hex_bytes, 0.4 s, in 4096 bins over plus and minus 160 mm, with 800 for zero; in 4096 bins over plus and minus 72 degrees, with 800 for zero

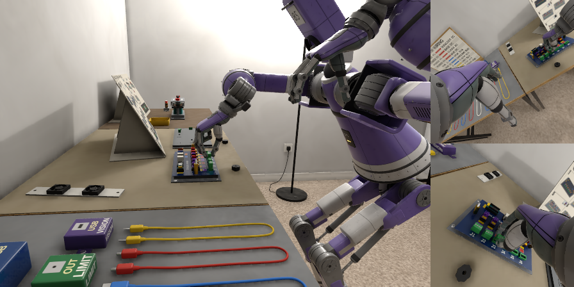R -18 267 863, 0 100 0, -99 0 -11, 7, tips 15 34 124, 24 56 126, 6 57 126, -11 43 56. L 223 58 601, 0 100 0, 99 0 10, 96, tips 15 12 123, 21 -106 124, 4 -106 125, -13 -107 122. Base. Camera 317, 0 26 96, 100 -1 0

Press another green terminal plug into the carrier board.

7F9800828800800800FFF8118847CA7E97B77E17FB7B47D9800800800800800800800800800000800800800800800800800800800800800800800800800
